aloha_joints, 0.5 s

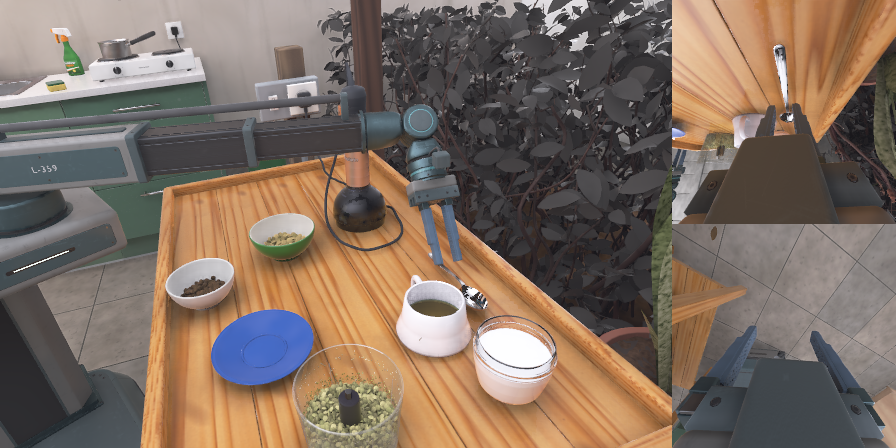R joints 0 148 194 0 -90 0, 793 -169 -7, 0 0 -100, 0 -100 0, 80. L joints 51 175 172 37 -84 99, 651 675 42, 53 -31 -79, 49 87 -1, 24. Torso joints 503. Camera 1007 131 475, -67 56 -49, 67 73 -8
[0.882, 0.175, 0.172, 0.647, -1.471, 1.722, 0.30, 0.000, 0.148, 0.194, 0.000, -1.571, 0.000, 1.00, 0.503]

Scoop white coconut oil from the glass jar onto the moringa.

[0.853, 0.177, 0.173, 0.552, -1.450, 1.774, 0.19, 0.000, 0.148, 0.194, 0.000, -1.571, 0.000, 1.00, 0.503]
